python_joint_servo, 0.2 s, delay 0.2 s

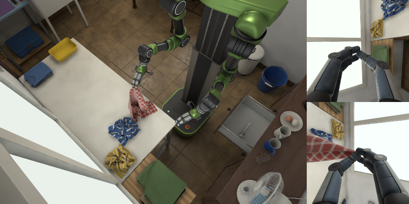R joints 7 -22 139 14 -88 -23, 476 -183 630, 89 32 -32, 30 10 95, 0, tips 0 -3 145, 12 4 147, -12 3 147. L joints 11 -20 138 16 -91 -28, 480 192 629, 88 -36 -33, -30 12 -94, 0, tips 0 5 144, 12 -3 146, -12 -3 146. Torso joints 843. Base. Camera 861 390 1827, -29 -31 -91, -68 73 -3
right.servo_j([0.120, -0.379, 2.419, 0.238, -1.537, -0.409])
right.gripper.move(0.000)
right.move_thumb(0.000, -0.003, 0.145)
right.move_index(0.012, 0.004, 0.147)
right.move_middle(-0.012, 0.003, 0.147)
left.servo_j([0.185, -0.343, 2.401, 0.283, -1.592, -0.496])
left.gripper.move(0.000)
left.move_thumb(0.000, 0.005, 0.144)
left.move_index(0.012, -0.003, 0.146)
left.move_middle(-0.012, -0.003, 0.146)
torso.move(0.843)
base.move(0.000, 0.000, 0.000)

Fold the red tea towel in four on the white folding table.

right.servo_j([0.120, -0.380, 2.419, 0.238, -1.536, -0.409])
right.move_thumb(0.000, 0.023, 0.128)
right.move_index(0.012, -0.018, 0.135)
right.move_middle(-0.012, -0.017, 0.135)
left.move_index(0.012, -0.002, 0.146)
left.move_middle(-0.012, -0.002, 0.146)
